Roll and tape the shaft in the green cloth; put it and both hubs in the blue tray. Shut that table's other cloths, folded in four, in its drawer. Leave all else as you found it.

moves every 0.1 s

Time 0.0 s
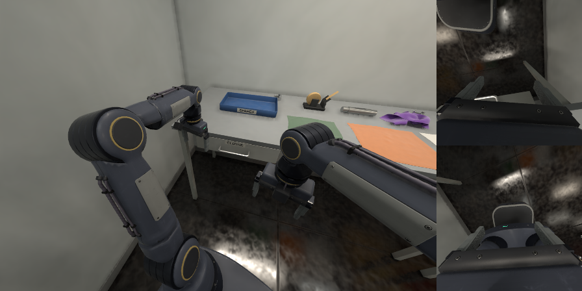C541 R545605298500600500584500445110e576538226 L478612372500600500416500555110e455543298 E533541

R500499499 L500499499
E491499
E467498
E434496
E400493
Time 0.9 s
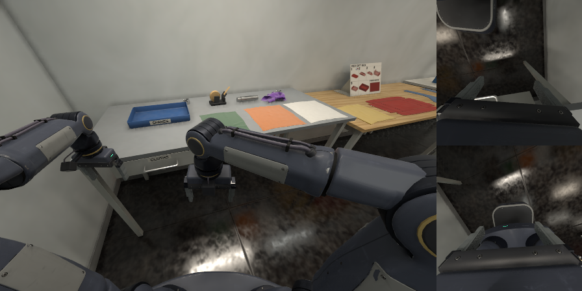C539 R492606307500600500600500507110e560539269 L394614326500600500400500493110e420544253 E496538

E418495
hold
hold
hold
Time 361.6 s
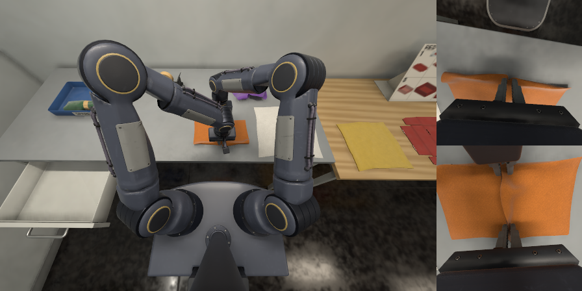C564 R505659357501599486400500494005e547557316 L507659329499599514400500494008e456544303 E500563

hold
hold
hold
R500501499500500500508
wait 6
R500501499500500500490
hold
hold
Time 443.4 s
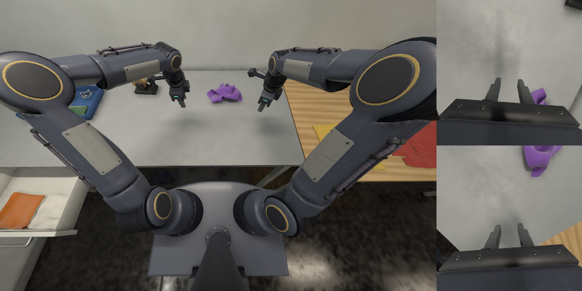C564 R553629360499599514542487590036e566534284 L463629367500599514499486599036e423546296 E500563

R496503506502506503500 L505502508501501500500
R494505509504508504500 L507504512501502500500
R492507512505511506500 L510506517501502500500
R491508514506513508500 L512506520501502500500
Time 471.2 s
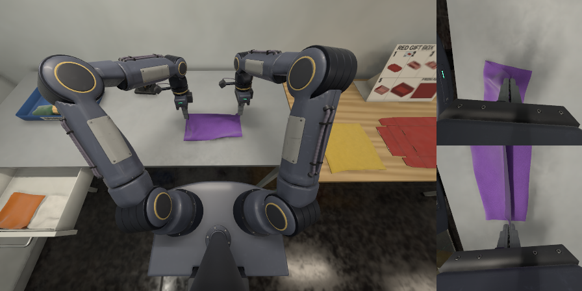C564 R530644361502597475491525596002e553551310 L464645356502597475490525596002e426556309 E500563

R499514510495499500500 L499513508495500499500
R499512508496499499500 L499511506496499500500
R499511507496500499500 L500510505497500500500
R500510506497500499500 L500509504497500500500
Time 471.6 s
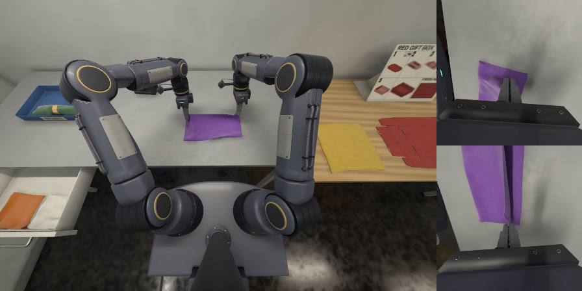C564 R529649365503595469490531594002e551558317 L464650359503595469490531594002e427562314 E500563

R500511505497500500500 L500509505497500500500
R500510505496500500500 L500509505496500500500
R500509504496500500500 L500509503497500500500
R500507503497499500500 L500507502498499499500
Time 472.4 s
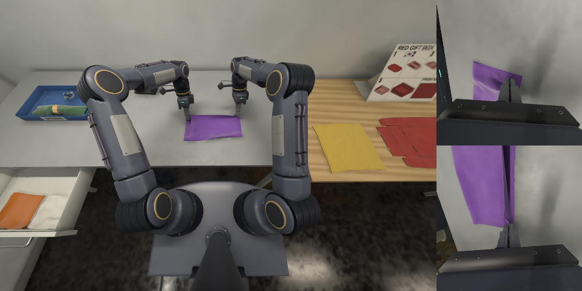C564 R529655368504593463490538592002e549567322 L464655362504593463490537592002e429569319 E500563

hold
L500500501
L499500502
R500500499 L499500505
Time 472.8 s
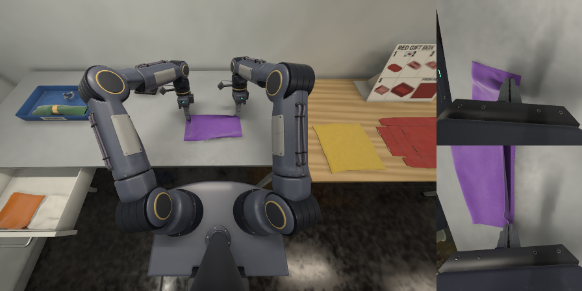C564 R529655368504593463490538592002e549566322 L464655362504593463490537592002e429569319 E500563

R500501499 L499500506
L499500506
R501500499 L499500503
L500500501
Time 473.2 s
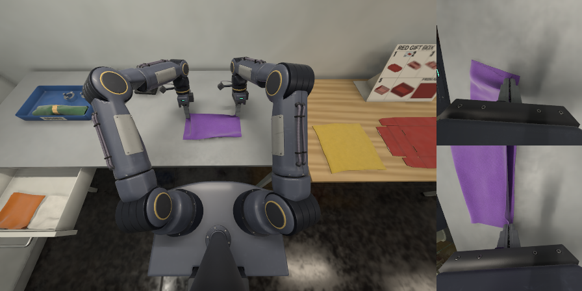C564 R529655368504593463490538592002e549567323 L463656365504593463490537592002e430571321 E500563

hold
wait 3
R501500499500500499514 L500499499500500500514
hold
R500499499500500500500
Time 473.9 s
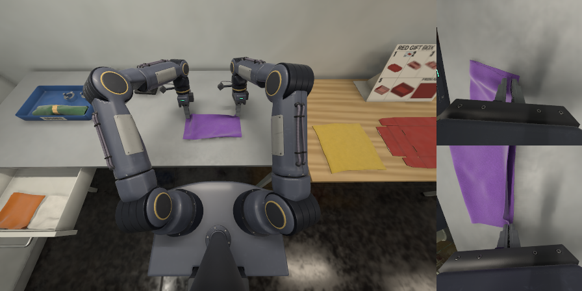C564 R529656368504593463490538592005e549567323 L463656365504593463490537592016e430571321 E500563

hold
hold
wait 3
R501496500 L500496500
R501492502 L499492501
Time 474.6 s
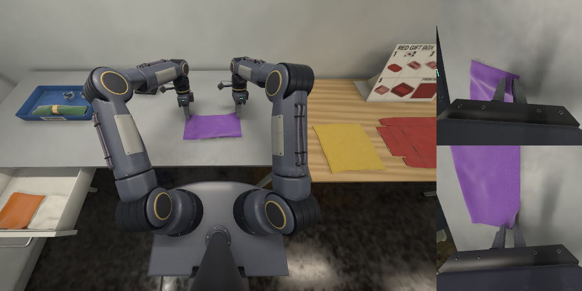C564 R529655368504593463490538592016e549567323 L463655365504593463490537592016e430571321 E500563

R501487504 L498486503
R501483505 L497483505
R502481506 L497480506
R502482506 L498481505
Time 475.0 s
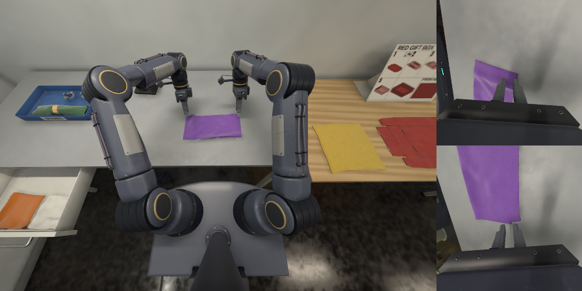C564 R529649371504593463490538592016e549566322 L462649367504593463490537592016e430569320 E500563

R502485505 L498485504
R501489503 L498490502
hold
hold
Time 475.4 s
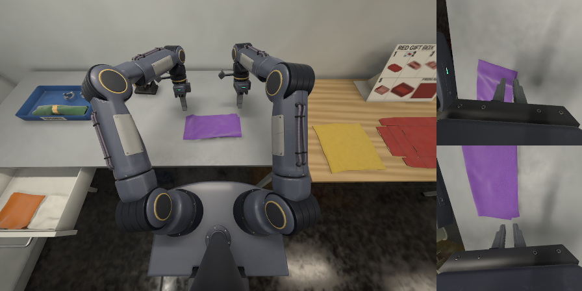C564 R530644373504593463490538592016e549566322 L461644369504593463490537592016e431569320 E500563

L500499499
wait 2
R499499499500499500526 L501499497501499500530
R498499499500497501500 L503499495502497501500
R495499498501494502500 L504499491503493502500
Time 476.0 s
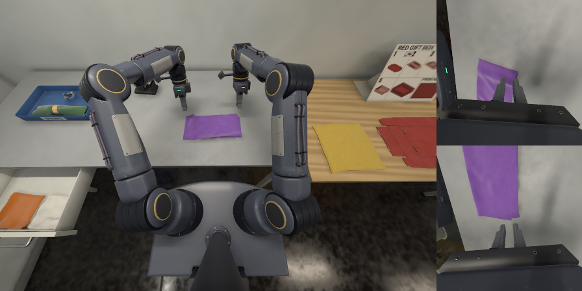C564 R529644373504593463488538592016e549567322 L461644368504593464488536592016e431567319 E500563

R493499497501491503500 L506499487504490503500
R489499496502487504500 L508498483506488504500
R487500496502485505500 L510497480508486504500
R487499496502484505500 L510497478508484504500
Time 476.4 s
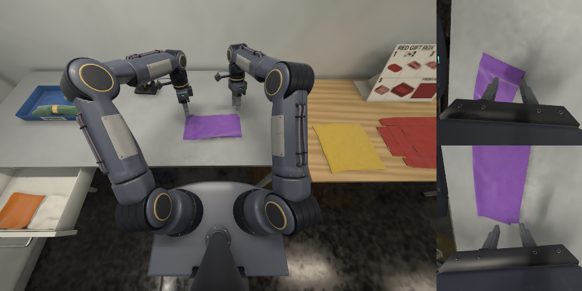C564 R525644372505594465471535589042e548565321 L465644362505596473471527592046e429559312 E500563

R487499496502483505500 L510498478508483504500
R486499496502483505500 L511498479507484504500
R486499496501483505500 L512498479507484505500
R486500496501483506500 L513498480508484505500
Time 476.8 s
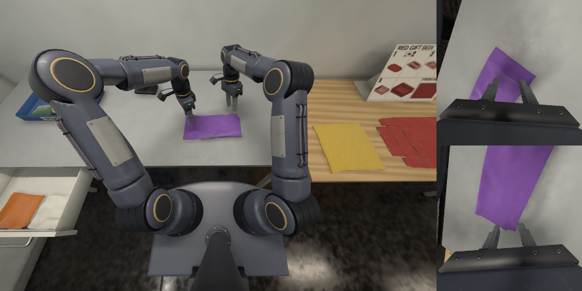C564 R519644371507595469447530579042e546564321 L469643353503599484448515584046e430550303 E500563

R486500496502483506500 L514498482508484504500
R486499496502483505500 L513498484507483503500
R486499496502483505500 L514499486506483501500
R486500496502484505500 L514500488505482500500
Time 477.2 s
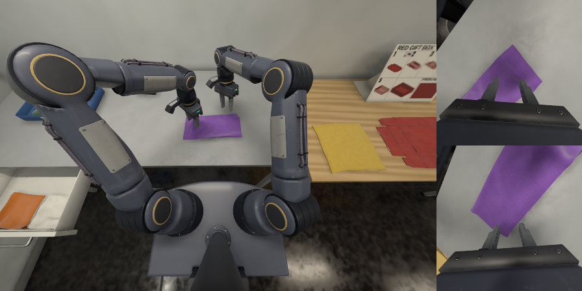C564 R513644369507596473427523564042e545563320 L475643347501600496429504570046e433543297 E500563

R486499497502483505500e494498498 L515500488504482499500
R485499496502483506500 L515499489504482499500e505495494
R485499496501483506500 L516500490505482499500
R486499496502484505500 L517501491505482499500
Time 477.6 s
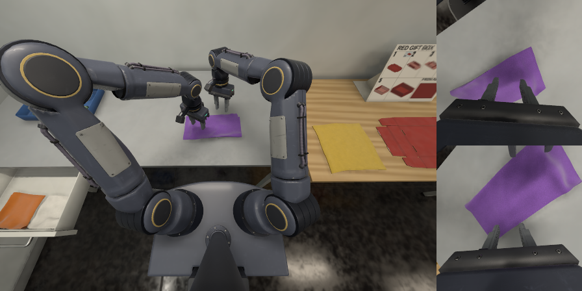C564 R507644368505597476412516544042e544562319 L481643343503600503413501549046e436540293 E500563

R486499496502484505500 L517500491505482499500
R486499496502483505500 L517500491505482499500
R486500497502483505500 L517500491505482499500
R485500496501483505500 L517501492504482499500
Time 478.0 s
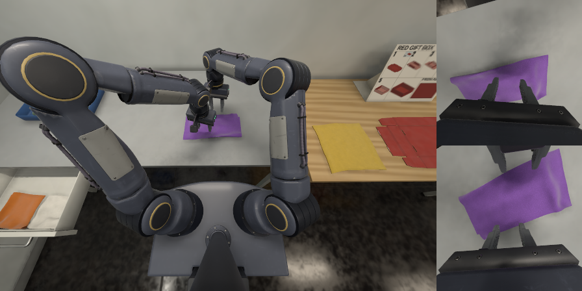C564 R501644367504598480403508522042e543562319 L488644339502599511403499524046e441538291 E500563

R487499496501485505500 L516500492504483499500
R488499496502486505500 L515500492504485499500
R491499497502489504500 L512500493504488499500
R493499498501492503500 L508500495502491500500
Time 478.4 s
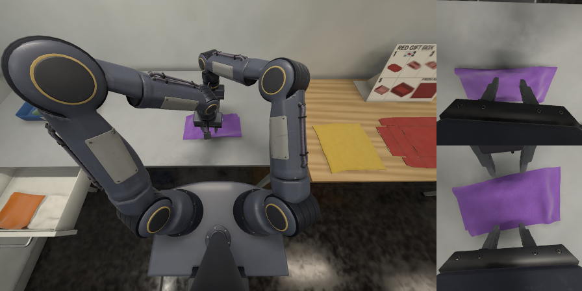C564 R496644366501598482400501502042e543562319 L494644337500599516400500503046e447536289 E500563

R496499499500495502500 L505500497501494500500
R498500499
hold
hold
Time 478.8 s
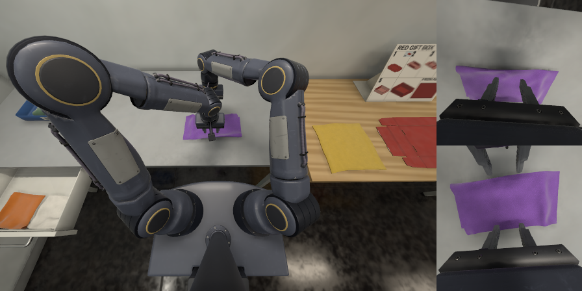C564 R495644366500598482400500498042e543562319 L495644336500599517400500498046e449536288 E500563

hold
hold
R501502499 L501503500
R501507498501500500500 L501507501
R501514498 L501514502
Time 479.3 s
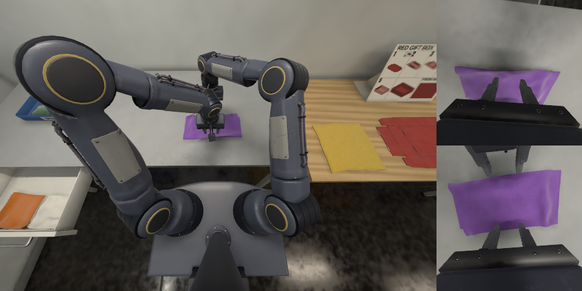C564 R495646366500599483400500498042e543562319 L495647337500599517400500498046e450536290 E500563

R501519498501499500500 L501519503499499500500
R501519498 L501519503
R501517498501500500500 L501516503
R501512498 L501512501500500500500
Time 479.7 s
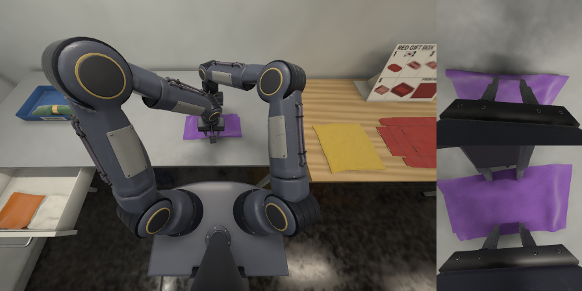C564 R495654365500599484400500497042e543564321 L496654338499599516400500497046e454539295 E500563

R501509499501500500500 L500510500499500500500
R501507499 L500508499
R500507499501500500500 L500507499
R500507499502500500500 L500507499499500500500
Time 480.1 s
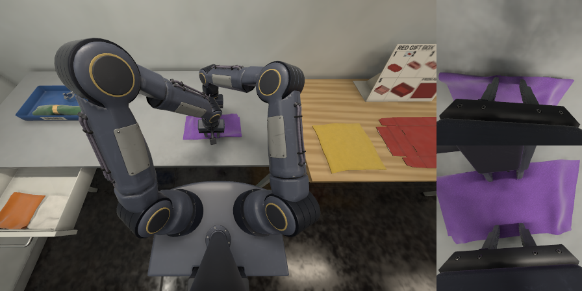C564 R495658365500599485400500497042e542566321 L496658338499599515400500497046e455541297 E500563

R500505499 L500505499
R500503499 L500503499
hold
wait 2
R500501499500500500497 L500501499500500500497
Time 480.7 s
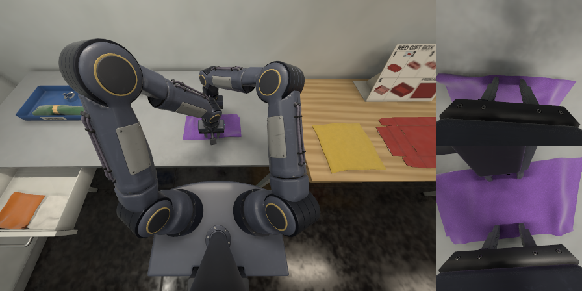C564 R495659365500599486400500497042e542566322 L496659338499599514400500497046e456541299 E500563

hold
hold
R500501499499500500497
L500501499500500500497
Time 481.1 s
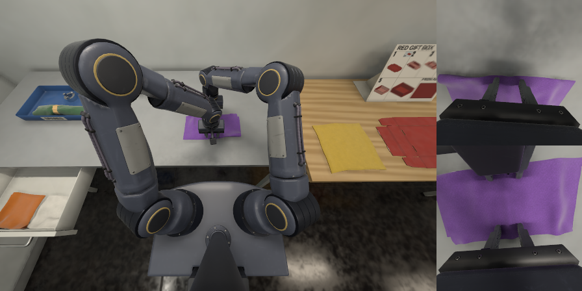C564 R495659365500599486400500497036e542566322 L496659338499599514400500497040e456541299 E500563

R501501498500500500497
L500501499500500500497
R501501499500500500497
L500501499500500500497
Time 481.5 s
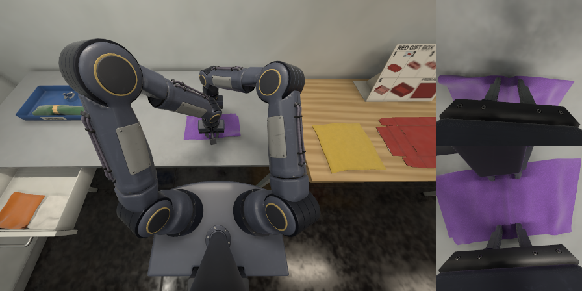C564 R495659365500599486400500497031e542566322 L496659338499599514400500497035e456541299 E500563

R500501499500500500497
L501501499500500500497
R500501498500500500497
L500501498500500500497
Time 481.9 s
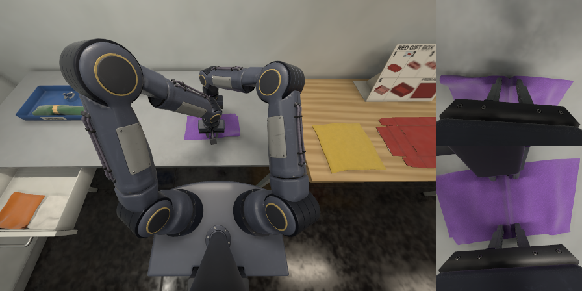C564 R495659365500599487400500497025e542565321 L496659339499599514400500497029e456541299 E500563

R501501498499500500497
L500501499500500500497
R500501499500500500497
L500501499500500500497
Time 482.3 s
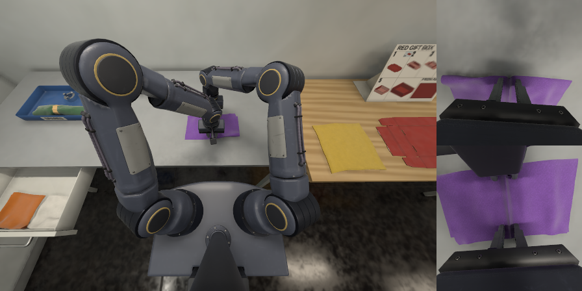C564 R495659365500599486400500497020e543566322 L496659339499599514400500497023e456541299 E500563

R500501499500500499497
L500501498500500500497
R501501498500500500497
L500501499500500500497
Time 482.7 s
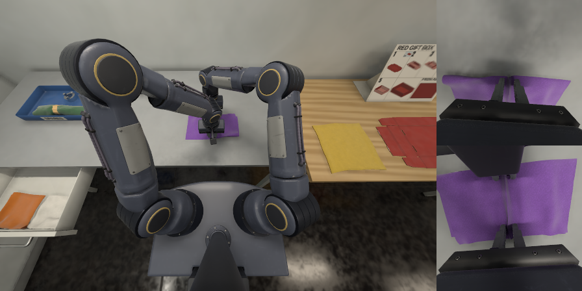C564 R495659365500599487400500497014e542565321 L496659338499599514400500497018e456541298 E500563

R501501499499500500497
R500501499 L500501499500500500497
R500501499500500500497
L500501498500500500497
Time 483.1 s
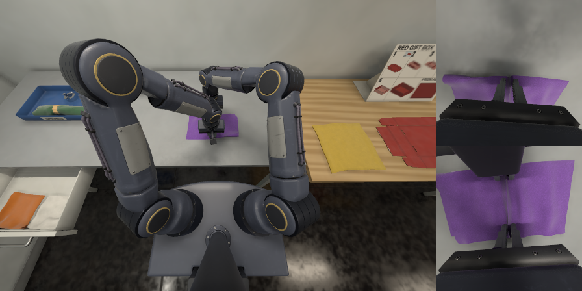C564 R495659365500599486400500496008e542566322 L496659339499599514400500497013e456541299 E500563

R501501499500500500497
L500501499500500500497
hold
L500501499500500500497
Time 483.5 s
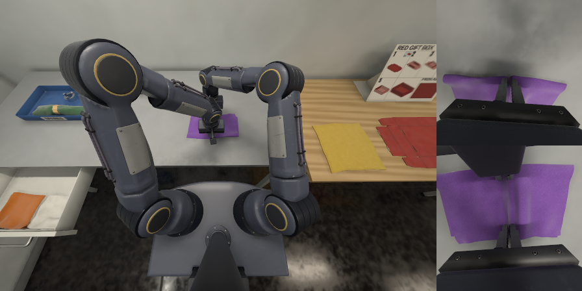C564 R495659365500599486400500496004e542566322 L496659339499599514400500497005e456541299 E500563

hold
R501501499500501500508
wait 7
R500501499500500500490 L500501498500500500490
hold
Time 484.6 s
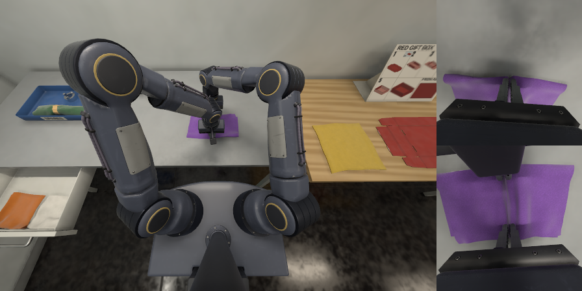C564 R495659365500599486400500497005e543566322 L496659338500599514400500497005e456541299 E500563

hold
hold
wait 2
R501497498 L500497499
R501491498499500500500 L500491499
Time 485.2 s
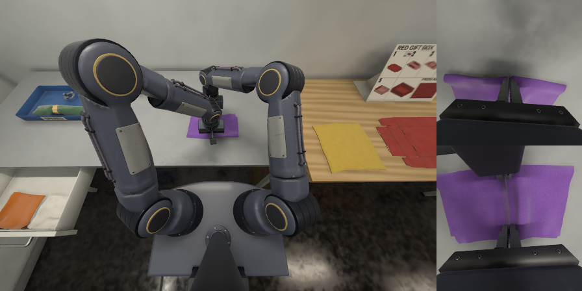C564 R495658365500599486400500497004e543565321 L496658338500599514400500497004e455541298 E500563

R500481498499501500500 L499480500501501500500
R500473498499502500500 L498472500502502500500
R500467498499503500500 L497467500502503500500
R500466499498504500500 L496466500501504500500
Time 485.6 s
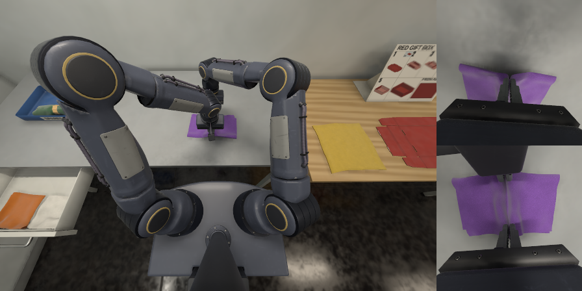C564 R495648365500599485400500500004e544562319 L495648339500599516400500500004e450537292 E500563

R498466500498505500500 L494466501501505500500
R498466501499506500500 L492467502501506500500
R497466501499508500500 L489467503501508500500
R496467501499511500500 L487469503501511500500
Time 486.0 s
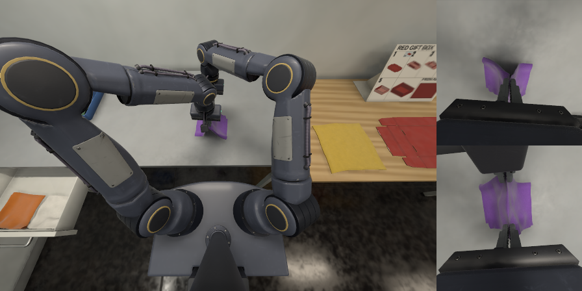C564 R494634365498599483400500509004e544558316 L492634340502598517400500509004e442534284 E500563

R494468502500514500500 L485471504500513500500
R493469503500516500500 L483473505500514501500
R492475503500518500500 L480477506500515501500
R491481503500518500500 L478480508500516500500
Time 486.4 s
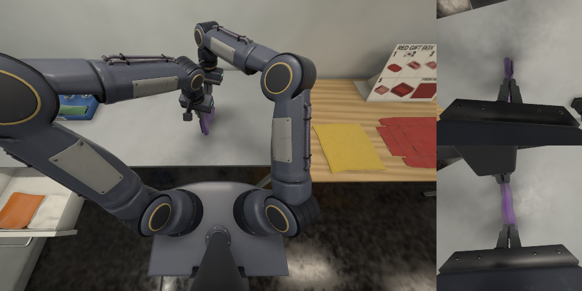C564 R491622367494598483405500531003e542556314 L484623342505598517404500529004e435533278 E500563

R490486502500518500500 L476485509500517500500
R490489502500518500500 L475488509500518500500
R490491501500519500500 L475490510500519500500
R490493500500518500500 L476491511500519500500
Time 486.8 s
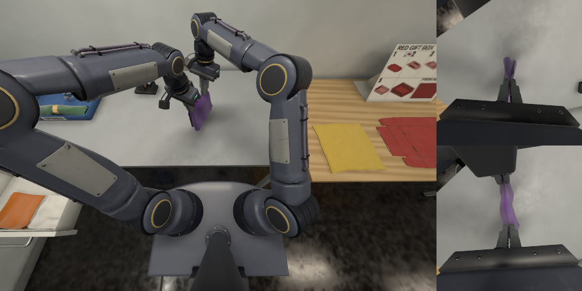C564 R487617368491598485416500555003e539556313 L474617346510598515415501552004e430533274 E500563

R491495499500518500500 L478494511501519501500
R492496499500519500500 L480495510501519501500
R492497498500518500500 L481497510500519500500
R492498498500518500500 L481498510500518500500
